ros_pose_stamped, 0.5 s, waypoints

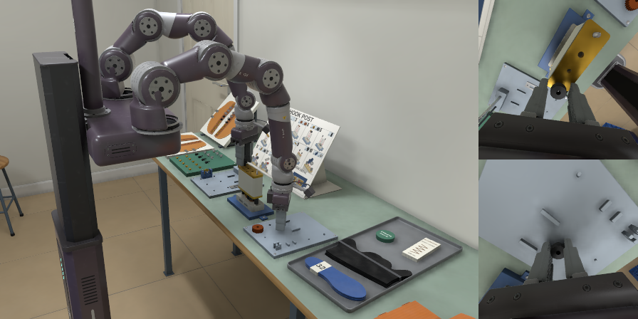R 445 -208 31, 0 0 -100, -64 -76 0, 22. L 445 38 168, -1 0 -100, -93 -37 0, 35. Base. Camera -273 -1250 742, 44 82 -36, 88 -47 1
right_pose: {position: {x: 0.4451, y: -0.2081, z: 0.0312}, orientation: {x: -0.939, y: 0.343, z: 0.000, w: 0.002}}
right_gripper: {position: 0.0222}
left_pose: {position: {x: 0.4447, y: 0.0381, z: 0.1676}, orientation: {x: 0.826, y: -0.563, z: -0.002, w: 0.001}}
left_gripper: {position: 0.0352}
base: {forward: 0.0000, left: 0.0000, turn_left: 0.000}

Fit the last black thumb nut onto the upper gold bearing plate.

right_pose: {position: {x: 0.4452, y: -0.2079, z: 0.0312}, orientation: {x: -0.939, y: 0.343, z: 0.000, w: 0.002}}
right_gripper: {position: 0.0000}
left_pose: {position: {x: 0.4450, y: 0.0380, z: 0.1680}, orientation: {x: 0.941, y: -0.338, z: 0.001, w: 0.001}}
base: {forward: -0.0001, left: 0.0001, turn_left: 0.000}
